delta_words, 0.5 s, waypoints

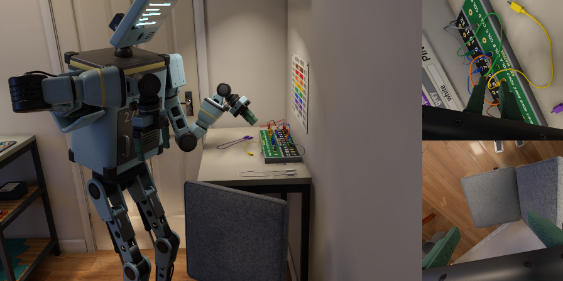R -201 390 1096, 0 100 0, 53 0 85, 110. L 175 504 1754, 64 72 -28, -42 63 65, 22. Base. Camera 637, -2 32 95, 100 6 0

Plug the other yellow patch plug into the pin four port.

R right 0 L left 30 down 9 near 26 tipnear 32 ccw 22 tipleft 22 B500500500
